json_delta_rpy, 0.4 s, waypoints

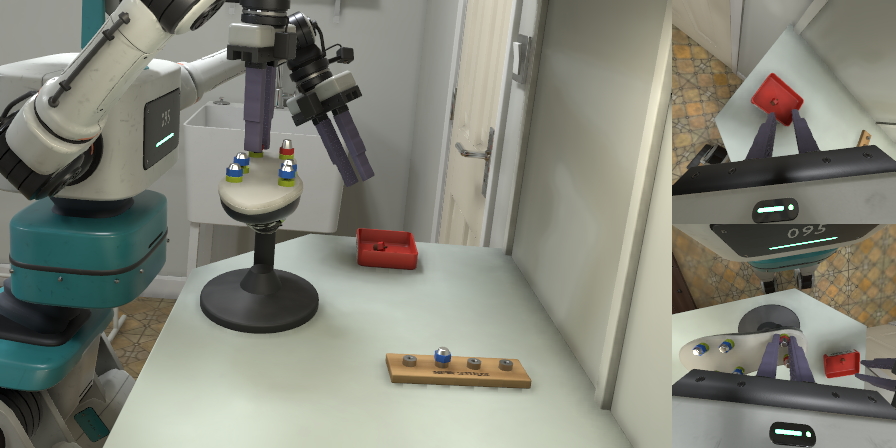R 295 -48 222, 0 0 -100, 28 96 0, 17. L 441 158 140, 50 -11 -86, 65 -61 45, 30. Base. Camera 461 -1227 450, -3 96 -28, 100 6 8

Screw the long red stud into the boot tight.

{"right": {"position": {"x": -0.8, "y": 0.4, "z": -0.1}, "rotation": {"roll": 0.0, "pitch": 0.0, "yaw": -49.1}, "grip": 0.09}, "left": {"position": {"x": 0.2, "y": 0.6, "z": 0.1}, "rotation": {"roll": 0.1, "pitch": 0.1, "yaw": -0.1}}, "base": {"forward": -0.2, "left": 0.1, "turn_left": 0.0}}
